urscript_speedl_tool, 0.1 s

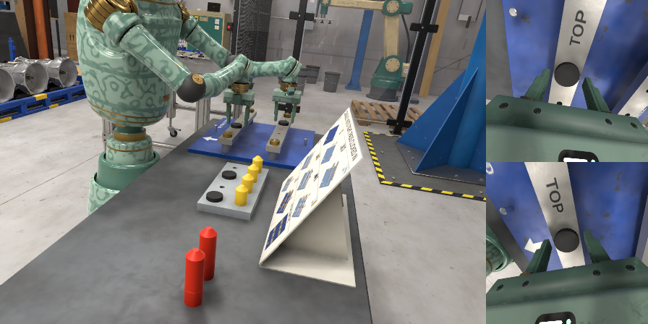R 12 373 1353, 1 100 0, 97 -1 -22, 58. L 206 371 1455, 1 100 -1, -97 1 22, 58. Base. Camera 464, 3 37 93, 100 -9 0

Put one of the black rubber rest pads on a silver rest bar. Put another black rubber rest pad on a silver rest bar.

speedl(in_tool([0.000, 0.000, 0.000, 0.00, 0.00, 0.00]), a=5) # right
rq_move(120) # right
speedl(in_tool([0.000, 0.000, 0.000, 0.00, 0.00, 0.00]), a=5) # left
rq_move(120) # left
set_base([0.000, 0.000, 0.00])
